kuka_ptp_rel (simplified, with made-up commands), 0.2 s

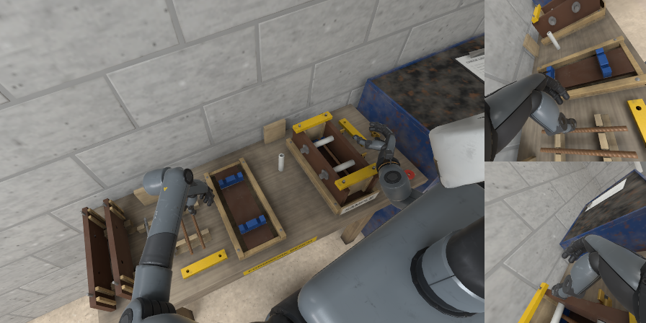R joints -39 32 -7 107 -78 -41 -159, 423 -435 193, 98 3 -21, 3 -100 -1, 61, tips 17 8 124, 27 85 125, 6 86 124, -13 40 66. L joints 33 39 -40 86 69 -74 -40, 555 164 104, -13 19 -97, -23 95 22, 43, tips 17 -17 123, 26 -76 125, 6 -76 124, -15 -76 121. Torso joints 824. Base. Camera 99 185 931, 52 -23 -82, -53 -84 -10

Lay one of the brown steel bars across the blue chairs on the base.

L: PTP_REL {A1 0.75, A2 -0.18, A3 1.24, A4 -4.84, A5 5.88, A6 -0.60, A7 -12.62}
